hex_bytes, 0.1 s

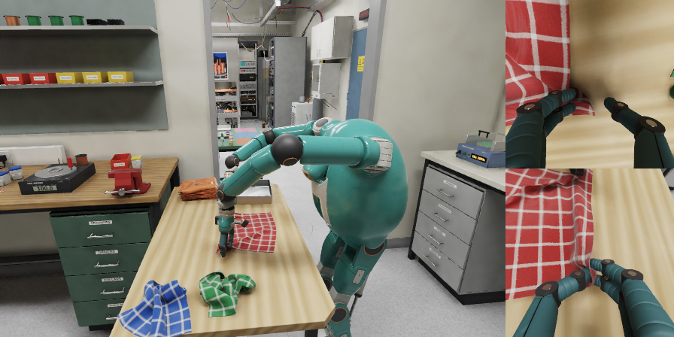R -141 617 1231, -14 82 -56, -98 -20 -6, 0, tips 0 -1 141, 12 6 145, -12 3 144. L -115 641 948, -7 100 1, -16 0 -99, 41, tips 0 30 146, 12 -28 147, -12 -28 147. Base. Camera 668, -1 32 95, 100 2 0

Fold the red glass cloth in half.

800800800800800800FFF8008008008008008008008008008008007FA800800800A73800800800800800800800800800800800800
